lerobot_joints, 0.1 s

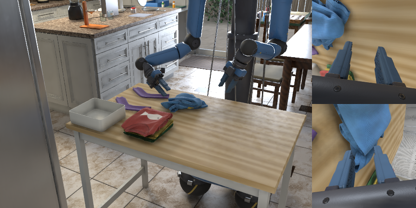R joints 46 -2 81 52 -107 -32, 370 -274 848, 28 81 -52, 5 53 85, 34. L joints -15 -10 118 23 -97 -1, 372 50 922, 7 -42 -91, 36 86 -37, 40. Torso joints 761. Base. Camera 1814 457 1505, -80 -44 -41, -47 88 -3
{"right_j1.pos": 46.4, "right_j2.pos": -1.9, "right_j3.pos": 80.9, "right_j4.pos": 52.4, "right_j5.pos": -106.5, "right_j6.pos": -31.8, "right_grip.pos": 37, "left_j1.pos": -14.6, "left_j2.pos": -10.2, "left_j3.pos": 118.2, "left_j4.pos": 23.0, "left_j5.pos": -96.8, "left_j6.pos": -0.7, "left_grip.pos": 43, "t1.pos": 760.8, "forward.pos": 0.0, "left.pos": 0.0, "turn_left.pos": 0.0}

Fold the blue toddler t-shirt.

{"right_j1.pos": 43.6, "right_j2.pos": -0.2, "right_j3.pos": 76.7, "right_j4.pos": 52.7, "right_j5.pos": -106.4, "right_j6.pos": -38.4, "right_grip.pos": 37, "left_j1.pos": -14.6, "left_j2.pos": -10.2, "left_j3.pos": 118.2, "left_j4.pos": 23.0, "left_j5.pos": -96.8, "left_j6.pos": -0.7, "left_grip.pos": 43, "t1.pos": 760.8, "forward.pos": 0.0, "left.pos": 0.0, "turn_left.pos": 0.0}
